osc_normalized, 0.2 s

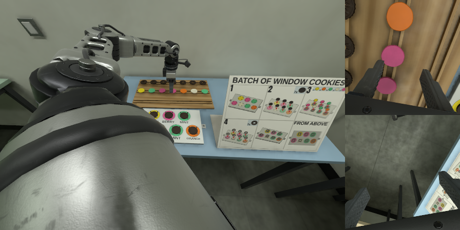R 305 -152 400, 0 0 -100, 0 100 0, 110. L 394 556 61, 0 -1 -100, -58 -82 1, 58. Base. Head 57 50. Camera 82 65 500, 35 54 -77, 84 -54 0

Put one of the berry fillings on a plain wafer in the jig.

[0.000, 0.000, 0.000, 0.000, 0.000, 0.000, -1.00, 0.086, 0.046, -0.043, 0.000, 0.000, 0.000, -0.06, 0.000, 0.000, 0.000, 0.000, 0.000]
